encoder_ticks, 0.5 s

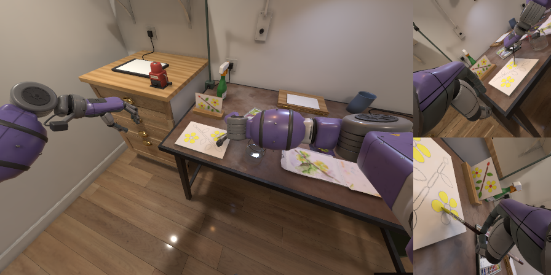R joints 93 49 -89 97 11 -72 59, 609 -293 65, 18 -51 -84, 98 5 18, 0, tips 18 37 106, 19 54 108, 6 45 63, -10 43 56. L joints 83 37 -39 80 89 -66 -40, 619 132 189, 13 -25 -96, -45 85 -28, 32, tips 15 -23 124, 21 -70 126, 4 -70 125, -13 -71 122. Torso joints 393. Base. Camera 176 -22 523, 66 -19 -72, -28 -96 0
3106,2602,1036,3156,2175,1227,2722,0,18,37,106,19,54,108,6,45,63,-10,43,56,2995,2474,1601,2959,3060,1303,1598,32,15,-23,124,21,-70,126,4,-70,125,-13,-71,122,393,0,0,2048

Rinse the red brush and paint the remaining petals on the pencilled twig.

3090,2653,1040,3187,2163,1248,2727,0,19,48,101,22,41,97,6,45,63,-10,43,56,2995,2475,1602,2960,3060,1302,1598,32,15,-24,124,21,-70,126,4,-70,125,-13,-71,122,393,0,0,2048
